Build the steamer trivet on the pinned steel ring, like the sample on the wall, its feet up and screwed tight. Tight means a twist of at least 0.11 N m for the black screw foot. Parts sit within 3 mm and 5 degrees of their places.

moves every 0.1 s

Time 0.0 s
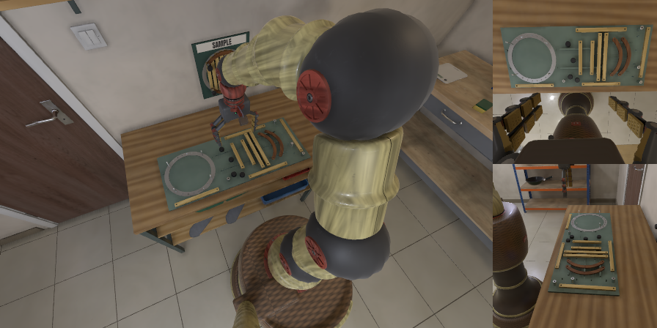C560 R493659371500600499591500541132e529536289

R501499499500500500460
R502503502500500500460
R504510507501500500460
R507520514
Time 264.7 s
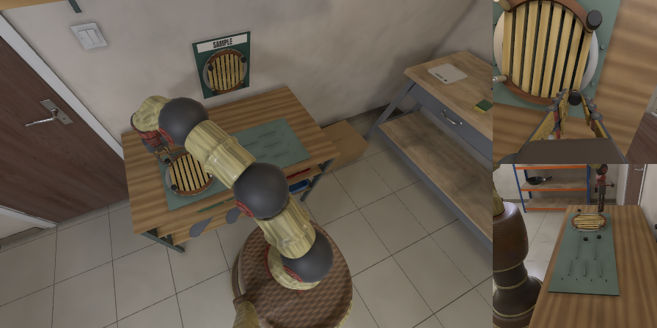C560 R404721382500600500420500440027e470590326

R501498500500502500500
R501499500500508500500
R501499500500517500500
R501500500500533501500
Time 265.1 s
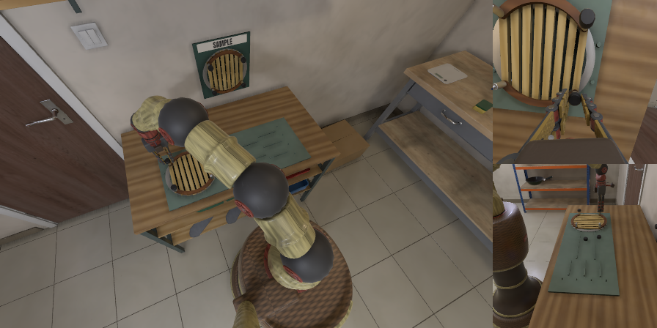C560 R404721382500600500413500451027e469590326

R502500500500548501500
R502499500500556500500
R502499499500557500500
R502499499500557501500
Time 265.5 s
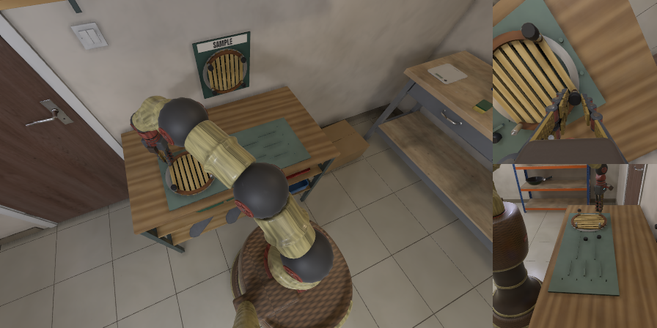C560 R404721382500600500403500524027e469590326

R502499499499557501500
R502499499499557501500
R503499499500557501500
R503499499500556500500
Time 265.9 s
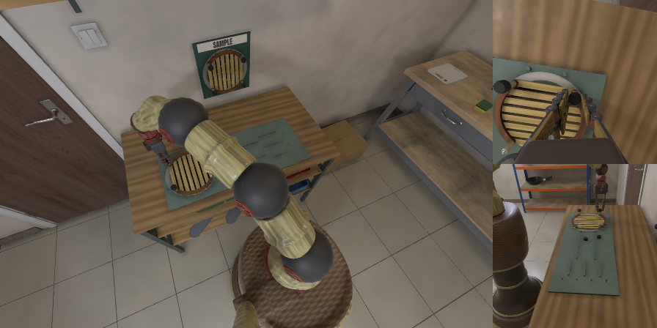C560 R404721382500600500453500588027e470590325

R503499499499556500500
R503499498499557501500
R503499498499557501500
R503499498499557500500
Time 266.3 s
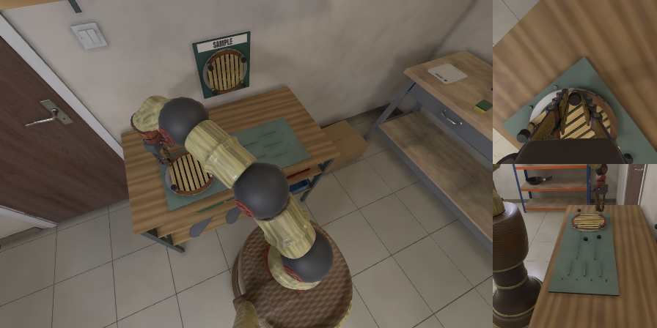C560 R404721382499600501534500594027e470590325

R503499498499557500500
R503499498499557500500
R502499498499556501500
R502499499499556501500
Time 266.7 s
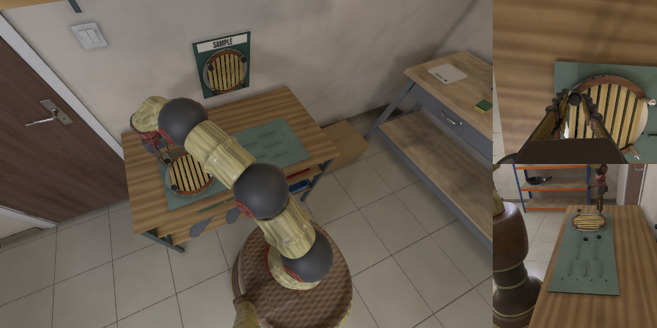C560 R404721382500600501593499538027e469590325

R502499499499557501500
R502499499499557502500
R502499499499557502500
R502499499499557501500
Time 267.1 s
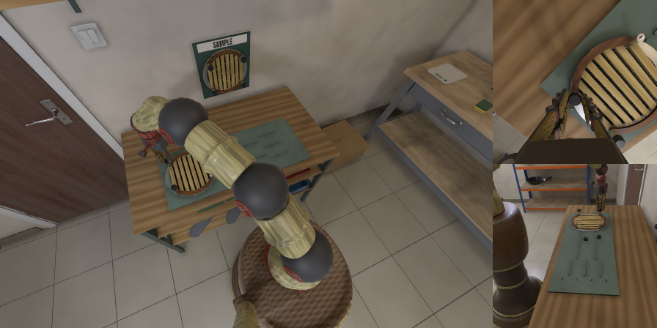C560 R404721382500600500590500457027e469590326

R501499499500557501500
R501499499500556501500
R501499499500556501500
R501499499500557501500
